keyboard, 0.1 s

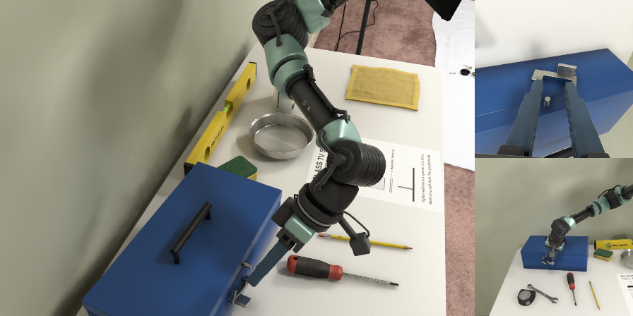R 34 604 401, -51 85 -13, -42 -38 -83, 26. Camera 711, 0 67 75, 100 0 0

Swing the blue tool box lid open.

> w1
